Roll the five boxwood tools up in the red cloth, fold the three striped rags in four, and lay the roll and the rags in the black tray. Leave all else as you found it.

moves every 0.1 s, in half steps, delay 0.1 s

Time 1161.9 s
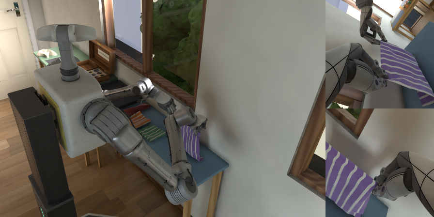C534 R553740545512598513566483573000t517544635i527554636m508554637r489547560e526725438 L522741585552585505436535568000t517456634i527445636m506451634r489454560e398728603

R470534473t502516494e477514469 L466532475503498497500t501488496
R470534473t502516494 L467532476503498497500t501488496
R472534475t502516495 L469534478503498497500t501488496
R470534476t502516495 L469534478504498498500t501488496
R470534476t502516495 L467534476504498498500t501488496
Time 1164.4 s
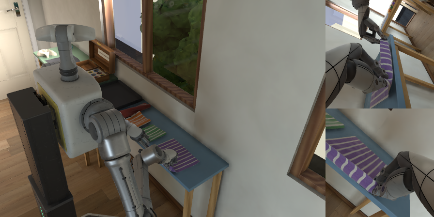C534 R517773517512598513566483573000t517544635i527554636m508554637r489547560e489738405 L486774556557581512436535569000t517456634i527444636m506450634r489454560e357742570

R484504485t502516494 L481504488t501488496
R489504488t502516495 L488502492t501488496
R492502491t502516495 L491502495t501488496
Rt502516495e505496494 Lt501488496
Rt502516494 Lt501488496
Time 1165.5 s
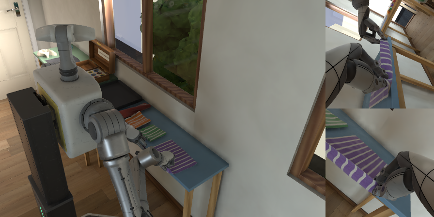C534 R515774515511599512566484573000t517544635i527554636m508554637r489547560e487737403 L483774554557582511436535569000t517456634i527444636m506450634r489454560e354742567

R522470514491506510500t502516494 L524468518493506507500t501488496
R525470514488506511500t502516494 L527468521492508509500t501488496
R525474514488506511500t502516495 L530470521492508509500t501488496
R525478517488506511500t502516495 L530474521492508509500t501488496
R525482517488506511500t502516495 L530478521492508509500t501488496
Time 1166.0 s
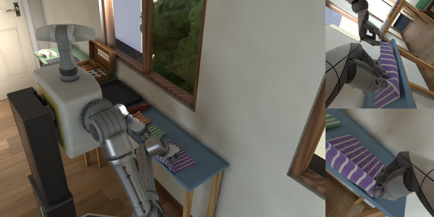C534 R520768518503600503570496571000t517544635i527554636m508554637r489547560e497738413 L490767558552585503438535571000t517456634i527444636m506450634r489454560e363740580

R528486517488506511500t502516495 L533482524491508510500t501488496e554480553
R532488518488506511500t502516495 L534484525489508512500t501488496e556478552
R534490519488506511500t502516495 L535488523491508510500t501488496e557474550
R534494519488506511500t502515495 L535492523489510509500t501489496e555474549
R531500519489506512500t502515495 L535498523489510509500t501489496
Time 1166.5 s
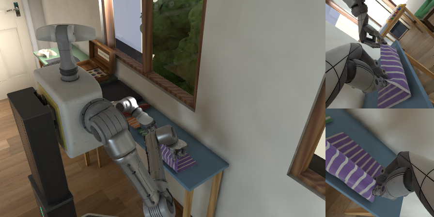C534 R528764523493599492574510567000t517544635i528555636m508554637r489547560e506737426 L498763564544589493440535572000t517456634i527444636m506451634r489454560e376735594

R532502521489508512500t502515495 L537502525491510510500t501489496
R535506521489508512500t502515495 L537508525492510509500t501488496
R535510518489506509500t502515495 L535512523492510509500t501488496
R532514518491506508500t502515495 L534514522492510509500t501488496
R528514517492506509500t502515495 L532514521492510509500t501488496
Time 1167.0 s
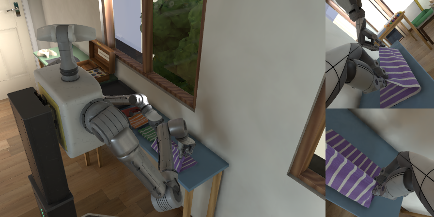C534 R536766528482597482576525560000t517544635i528555636m508554637r489547560e513736438 L508765570536591481444537574000t517456634i527444636m506451634r489454560e390729603

R526514515493506507500t502515495 L528514520492508509500t501488496
R523516513493504507500t502515495 L525516517494508510500t501488496
R520520510492504506500t502515495 L525518514494510510500t501488496
R520520510493504505500t502515495 L522520511494510510500t501488496
R517520507497504503500t502515495e511492515 L519520512495506509500t501488496
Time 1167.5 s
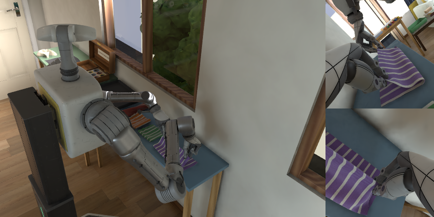C534 R542770532474594476576535554000t517544635i528555636m508554637r489547560e516734446 L515770574526592472447538576000t517456634i527444636m506451634r489454560e404725605

R516518506499504501500t502515495 L516518509498504506500t501488496
R514518505t502515495 L513516509t501488496
R512518505t502515495 L512516508t501488496
R509518505t502515495 L510516509t501488496
R509516505t502515495 L509514508t501488496
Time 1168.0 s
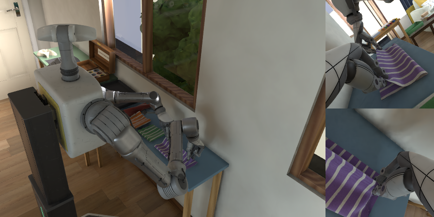C534 R547776534472592474577538551000t517544635i528555636m508554637r489547560e518732450 L519776577521592468448538577000t517456635i527444636m506451634r489454560e413724604

R506512502t502515495 L507510507t501488496
R504506501t502515495 L504506504t501488496
R501502499t502515495 Lt501488496
Rt502515495 Lt501488496
Rt502515495 Lt501488496
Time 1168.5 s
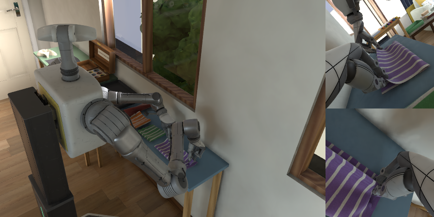C534 R548779536472592474577538552000t517544635i528555636m508554637r489547560e518732451 L522779578521592469448538577000t517456635i527444636m506451634r489454560e416724603

Rt502515495 Lt501488496
Rt502515495 Lt501488496
R501500499t502515495 L500498503t501488496
R503500500t502515495 L502500504t501488496
R504500501t502515495 L502500504t501488496
R504500501t502515495i496491497 L502498504t501489496
Rt502515495 Lt501489496
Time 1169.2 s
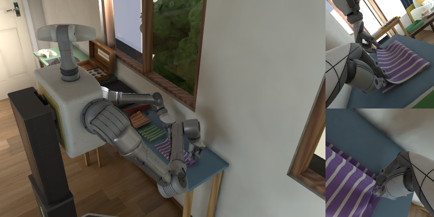C534 R549779536472592474577538552000t517544635i528555636m508554637r489547560e518732451 L522779579521593469448538577000t517456635i527444636m506451634r489454560e417723602

Rt502515495 Lt501488496
Rt502515495 Lt501488496
Rt502515495 Lt501488496
Rt502514495i497493497m498493495 L497498500501500501500t501490496i497509497m500502499
R500498497503500497500t500504497i499501499m499502497r500498503 L497498500504500504500t500497498i498501499m501495500r501501503
R500498497505500494500t498490499i501513501m499515500r500497507 L499496499509500505500t499507499i499492499m501485501r501503507
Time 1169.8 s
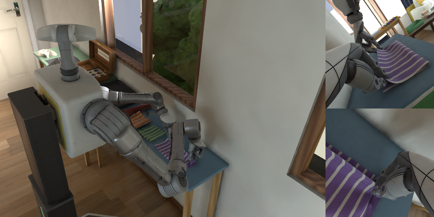C534 R549779536472593475577538552000t517544635i526554636m508554637r489547560e518732451 L522779579521593469448537577000t517456634i527444636m506451634r489454560e417723603

R498498496508500491500t498485499i501518501m499520500r500499506 L499496499515500508500t498512500i499491498m501481501r500502507
R497498497511500488500t497484500i500518499m499517500r500499506 L500496497519500512500t498513500i499487498m500482501r500501506
R497500497512500487500t499491500i499510499m500507499r500499505 L500494497524500516500t499508501i500490500m500491501r500500505
R499500499513500485500 L500496497527500518500i500495501m500498501
R499500499515500484500 L501496496528500520500t500500501
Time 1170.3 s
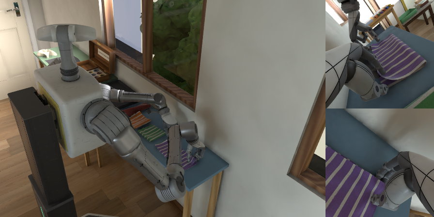C534 R550779536481597482580526554030t515528634i526574636m507574635r489543570e516734447 L522779580511598484445519581023t515469634i526430635m507429635r489456570e419720605

R500500500516500482500 L500498494529500518500t500499500
R501500499515500484500 L500496497528500517500
R501500499513500485500 L499496499526500515500
R501500499512500487500 L499498499524500516500
R501500501511500488500 L499498499519500512500
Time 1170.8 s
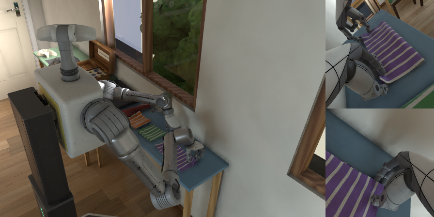C534 R551779537495600495582507556030t515527634i526574636m507574635r489543571e511737440 L522779580494599508444490582022t515468634i526430636m507430636r489456571e426715606

R504500501508500491500 L497498500513500509500
R504500504 L495498503509500505500
R509498505 L493498505503500503500
R513498509 L493498507
R518498510 L492498509
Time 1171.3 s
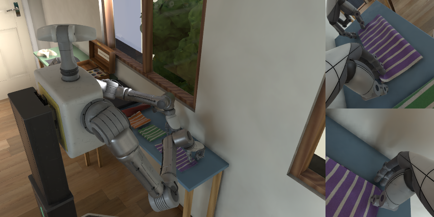C534 R553780538500600499583501556030t515527634i526574636m507574635r489543571e510738438 L521779582488598517445479581022t515468634i526430636m507430636r489456571e429713606

R519500512 L491500510
R521498513501502499500 L491498510
R521498513 L491498510
R518498510e518490513 L491498508
R513494506e516488509 L493494505
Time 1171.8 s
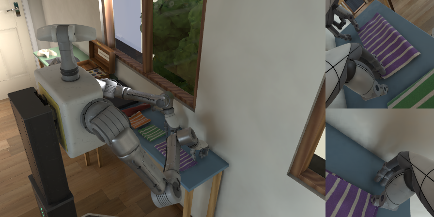C534 R559780542500600500583500556030t515527634i526574636m507574635r489543571e512737442 L519779584488598517445479581022t515468634i526430636m507430636r489456571e428713607

R511484502 L496484502499500499500
R508474499 L494470500497498497500
R507464498 L492458501494498495500
R506460500 L493454502494498495500
R503464500 L494460500493498496500
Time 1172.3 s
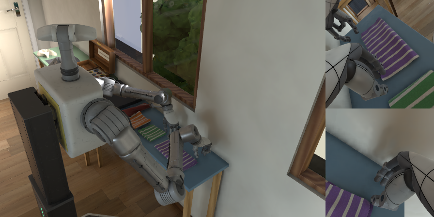C534 R562774542500600500583500556030t515527634i526574636m507574635r489543571e515734443 L518772585491599514444483581022t515468634i526430636m507430636r489456571e425712610

R501474499 L497472500
R501486499
L499494499
hold
hold
hold
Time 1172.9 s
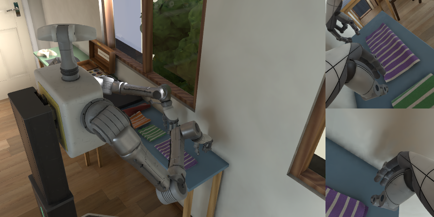C534 R563770542500600500583500556030t515527634i526574636m507574635r489543571e517733444 L518768585492599511443486581022t515468634i526430636m507430636r489456571e423710612

hold
L500500497
hold
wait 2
R499492492501498501500 L500496494499500499500t500502500i500498500m500498500
R502488483501496501500 L502494491t499506500i500495500m500494500
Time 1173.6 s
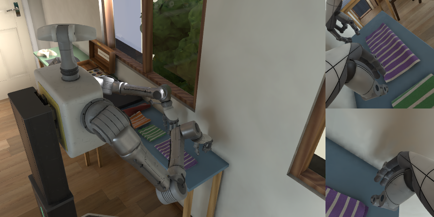C534 R563770542500600500583500556030t515527634i526574636m507574635r489543571e517733444 L518768585492599511443486581022t515468634i526430636m507430636r489456571e423710612

R507480471503494503500 L505492486t499507500i500494500m500493500
R509474460504494504500 L507492480499500499500
R513470450506492505500 L510490474
R512470444506492505500 L511490470497500497500
R514468443507492504500 L512492468
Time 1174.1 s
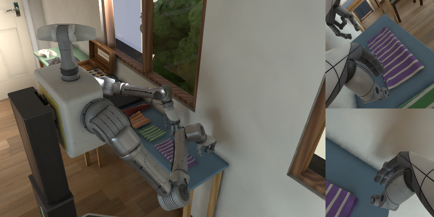C534 R565764533497600504580500561030t515527634i526574636m507574635r489543571e519731434 L520766580493599510443488581036t514475634i526424636m507423636r489456571e425711610

R509472441506490505500 L512494468497500497500
R508474440504490504500e512470433 L513496464497500497500
R506478436504492504500 L515498459497500497500
R504478429506492505500 L518498452496500496500
R501478423507490507500 L520498448494498495500
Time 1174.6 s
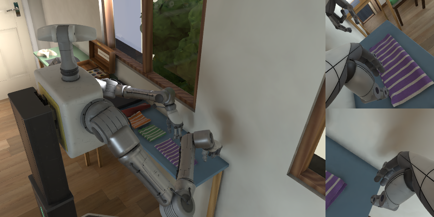C534 R568758517493599508574500567030t515527634i526574636m507574635r489543571e521724416 L525765570495600507443491582036t514475634i526424636m507423636r489456571e429713607

R499478416507488507500 L521498441494498495500
R498478412505488507500 L522498439496498496500
R495478412505490507500 L522498439496500496500
R495480415505490507500 L522500442496500496500
R494484417505490507500 L521498446496498496500
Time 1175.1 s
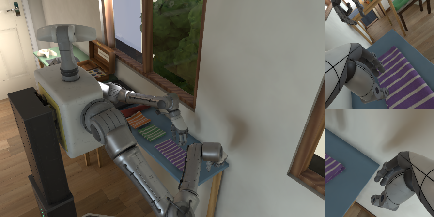C534 R568753495486598513568500574030t515527634i526574636m507574635r489543571e518711393 L531765555498600502442497581036t514475634i526424636m507423636r489456571e435716600

R492486421505490507500 L520498451
R491490428504492504500 L519502455
R495492434503492503500 L519508458
R492496440500494503500 L519512458
R494496444500494503500 L520518459
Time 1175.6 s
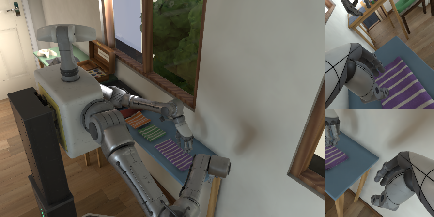C534 R567750476481597515561499579030t515527634i526574636m507574635r489543571e513695376 L537767542499600501441499581036t514475634i526424636m507423636r489456571e441718592

R491498447501494501500 L519522461
R491498447500494500500 L516524464
R490498451499494501500 L515524468
R490498459 L513520474
R491498471501496501500 L507516483
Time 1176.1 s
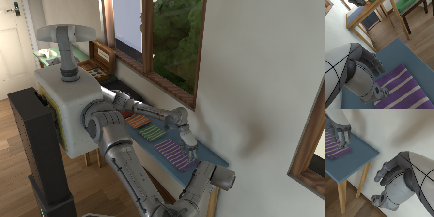C534 R565750462479597515557500582030t515527634i526574636m507574635r489543571e508683367 L543773533499600501441499581036t514475634i526424636m507423636r489456571e447719583

R493498481 L503510487
R495498490 L500504494
R497498497
hold
hold
hold
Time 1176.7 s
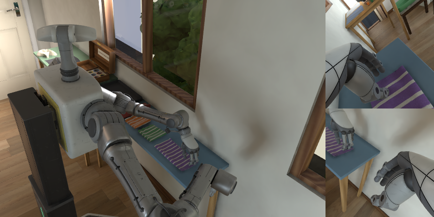C534 R565750459479597515556499583030t515527634i526574636m507574635r489543571e506680365 L544775530499600501441499581036t514475634i526424636m507423636r489456571e449719580

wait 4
L497502500
L497506500
L497514500
L499520499
L499522499
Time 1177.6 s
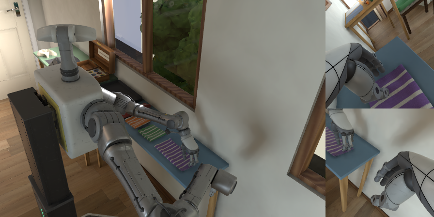C534 R565750459479597515556500583030t515527634i526574636m507574635r489543571e506680365 L544778531499600501441499581036t514475634i526424636m507423636r489456571e448720579

L499520499
L499516499
L497512500
Lt500499500
hold
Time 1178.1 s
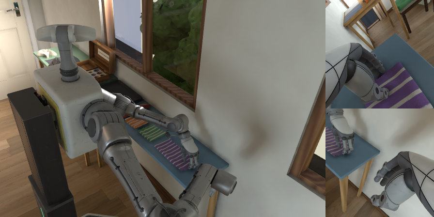C534 R564750459479597515556499583030t515527634i526574636m507574635r489543571e507680365 L544781530499600501441499581036t514476634i526424636m507423636r489456571e449721577

Lm499500500
hold
Lt501497500i500502500m500502500
L495508503t501494500i500506500m500505500
L495508506m500505500
L493508507t501494500i500506500m500505500
L492508506t500498500i499507500m500505500
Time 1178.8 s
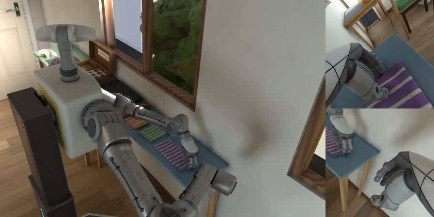C534 R564750459479597515556499583030t515527634i526574636m507574635r489543571e507680365 L544781530499600501441499581031t514474635i526427636m507427636r489456571e449721577

L492508506i500506500m500506500
L491508508i500507500m500506500
L489508509i500508499m500506499
L489508509i499508499m500506500
L491508510i499508499m500505500
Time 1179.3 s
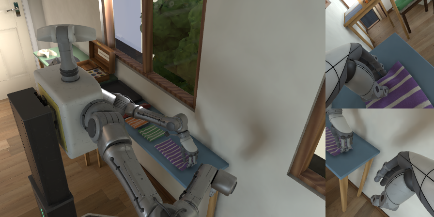C534 R565750458479596515556499583030t515527634i526574636m507574635r489543571e507680365 L543781531500600501441499581020t515472634i526434636m507435636r489456571e447721579

L492508509i500506500m500505500
Li500506500m500506500
Li500506499
Li500507499m500506500
Lt500498500i499503499m500501499
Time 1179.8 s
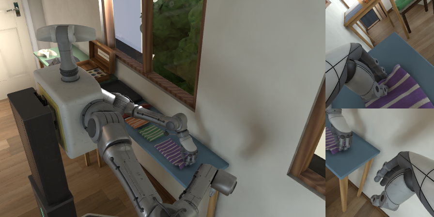C534 R565750458479597515556499583030t515527634i526574636m507574635r489543571e507680365 L543781532500600501441499581010t515470634i526444636m507444636r489456571e447721579

Lt501493499i499503499m500502498r500500499
Lt501489497i498505498m500504497r500500497
Lt501488497i498506498
Lt501489497r500500497
Lt501490498m499504498r500500497
